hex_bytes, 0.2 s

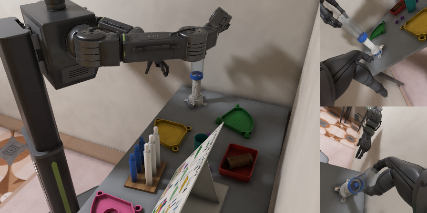R 151 552 1237, 0 100 0, -63 0 78, 50, tips 13 8 104, 20 71 105, 6 71 105, -9 36 47, -18 35 43. L -39 678 1307, 0 100 0, -96 0 27, 81, tips 13 11 103, 20 -88 105, 5 -90 105, -9 -34 55, -19 -34 49. Base. Camera 810, -2 55 83, 100 3 0

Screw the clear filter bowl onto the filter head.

7F580497080180377A8FA8117FE80A800800800800800800800800800800800800800800800800800800000800800800800800800800800800800800800800800800800800800
